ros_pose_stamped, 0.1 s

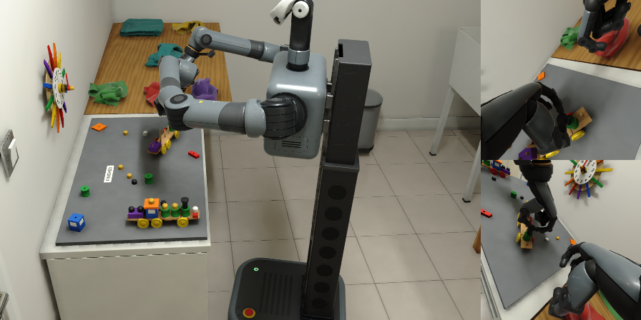R 511 -387 135, 0 0 -100, 76 65 0, 25, tips 18 18 107, 27 75 109, 6 44 74, -13 40 66. L 511 -211 98, -14 3 -99, -97 18 14, 8, tips 18 -28 108, 25 -61 109, 6 -45 64, -13 -42 57. Base. Camera 28 1480 1073, 10 -83 -55, -99 -14 3
right_pose: {position: {x: 0.5113, y: -0.3873, z: 0.1350}, orientation: {x: 0.421, y: 0.907, z: 0.002, w: 0.002}}
right_gripper: {position: 0.0249}
right_thumb: {thumb_x: 0.0177, thumb_y: 0.0181, thumb_z: 0.1073}
right_index: {index_x: 0.0266, index_y: 0.0751, index_z: 0.1091}
right_middle: {middle_x: 0.0056, middle_y: 0.0438, middle_z: 0.0744}
right_ring: {ring_x: -0.0131, ring_y: 0.0403, ring_z: 0.0663}
left_pose: {position: {x: 0.5110, y: -0.2110, z: 0.0976}, orientation: {x: 0.638, y: -0.766, z: -0.057, w: 0.044}}
left_gripper: {position: 0.0085}
left_thumb: {thumb_x: 0.0175, thumb_y: -0.0278, thumb_z: 0.1081}
left_index: {index_x: 0.0252, index_y: -0.0609, index_z: 0.1093}
left_middle: {middle_x: 0.0056, middle_y: -0.0446, middle_z: 0.0642}
left_ring: {ring_x: -0.0135, ring_y: -0.0420, ring_z: 0.0571}
base: {forward: 0.0000, left: 0.0000, turn_left: 0.000}

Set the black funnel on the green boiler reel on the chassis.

right_pose: {position: {x: 0.5113, y: -0.3872, z: 0.1351}, orientation: {x: 0.421, y: 0.907, z: 0.002, w: 0.002}}
right_gripper: {position: 0.0250}
right_thumb: {thumb_x: 0.0178, thumb_y: 0.0181, thumb_z: 0.1072}
right_index: {index_x: 0.0267, index_y: 0.0751, index_z: 0.1090}
right_middle: {middle_x: 0.0056, middle_y: 0.0438, middle_z: 0.0745}
right_ring: {ring_x: -0.0132, ring_y: 0.0403, ring_z: 0.0664}
left_pose: {position: {x: 0.5111, y: -0.2110, z: 0.0977}, orientation: {x: 0.639, y: -0.766, z: -0.058, w: 0.043}}
left_gripper: {position: 0.0101}
left_thumb: {thumb_x: 0.0175, thumb_y: -0.0262, thumb_z: 0.1081}
left_index: {index_x: 0.0252, index_y: -0.0624, index_z: 0.1093}
left_middle: {middle_x: 0.0056, middle_y: -0.0441, middle_z: 0.0642}
left_ring: {ring_x: -0.0132, ring_y: -0.0413, ring_z: 0.0575}
